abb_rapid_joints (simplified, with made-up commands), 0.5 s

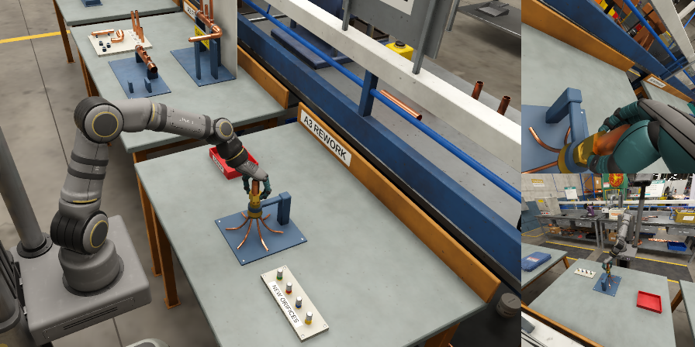R joints -43 21 -36 103 -28 44 76, 527 11 165, -1 0 -100, 66 -75 0, 27, tips 13 19 104, 20 58 105, 6 58 105. Torso joints 521. Base. Camera 65 -849 1024, 38 68 -63, 89 -46 3
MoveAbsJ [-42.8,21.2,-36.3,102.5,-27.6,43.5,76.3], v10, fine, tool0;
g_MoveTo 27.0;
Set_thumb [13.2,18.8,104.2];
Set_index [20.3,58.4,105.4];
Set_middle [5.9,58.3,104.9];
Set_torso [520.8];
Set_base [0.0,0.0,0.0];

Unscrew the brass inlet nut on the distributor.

MoveAbsJ [-6.7,10.9,-8.3,111.9,10.4,20.9,-12.1], v300, fine, tool0;
g_MoveTo 12.4;
Set_thumb [14.0,34.1,100.3];
Set_index [19.2,49.9,103.5];
Set_middle [5.5,51.1,102.4];
Set_base [-0.1,-0.1,0.0];
